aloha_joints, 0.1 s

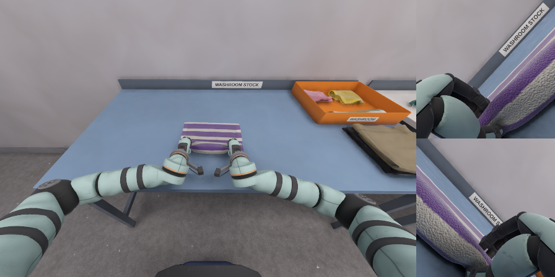R joints 52 40 -58 113 15 -93 107, 574 -97 825, 53 -1 -85, 85 -2 53, 16, tips 13 24 105, 18 53 105, 3 53 106. L joints 60 42 -65 111 18 -91 113, 582 85 826, 53 -1 -85, -85 2 -53, 10, tips 14 -28 103, 18 -50 105, 3 -51 105. Torso joints 178. Base. Head 0 34. Camera 190 0 1295, 69 0 -72, 0 -100 0
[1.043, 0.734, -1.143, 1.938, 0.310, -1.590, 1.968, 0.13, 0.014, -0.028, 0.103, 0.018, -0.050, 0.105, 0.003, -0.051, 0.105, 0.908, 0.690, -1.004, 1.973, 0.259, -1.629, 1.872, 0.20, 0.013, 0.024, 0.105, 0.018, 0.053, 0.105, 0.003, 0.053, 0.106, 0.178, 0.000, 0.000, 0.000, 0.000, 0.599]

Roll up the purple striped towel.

[1.043, 0.733, -1.144, 1.935, 0.309, -1.588, 1.968, 0.13, 0.013, -0.026, 0.104, 0.018, -0.049, 0.105, 0.003, -0.050, 0.104, 0.908, 0.689, -1.005, 1.970, 0.258, -1.627, 1.872, 0.02, 0.013, 0.027, 0.104, 0.018, 0.050, 0.105, 0.003, 0.051, 0.104, 0.178, 0.000, 0.000, 0.000, 0.000, 0.597]
